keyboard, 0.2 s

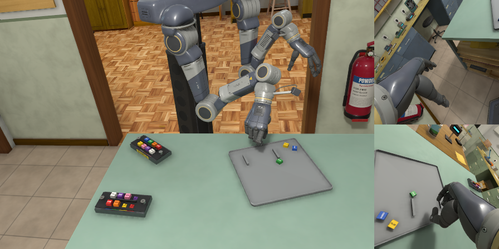R 178 710 904, 0 100 0, -47 0 -88, 10, tips 18 29 106, 18 65 108, 7 43 74, -10 40 66, -21 39 59. L 420 637 1275, 0 100 0, -73 0 69, 96, tips 15 12 123, 21 -106 124, 4 -106 125, -13 -107 122, -28 -104 102. Base. Camera 775, -7 55 83, 99 12 0

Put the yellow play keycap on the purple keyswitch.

R> d44 f3 w17 e2
